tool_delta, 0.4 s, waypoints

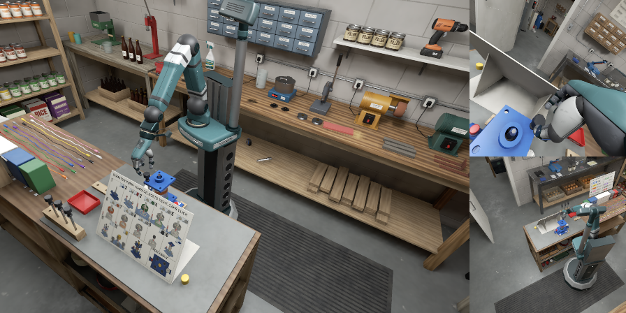R -317 740 816, 13 99 -7, -56 1 -83, 24, tips 15 19 124, 15 74 125, 6 43 74. Base. Camera 1008, 6 61 79, 100 -9 0

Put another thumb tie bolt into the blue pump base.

R489525461499500505499t500500500i500501500m500500500
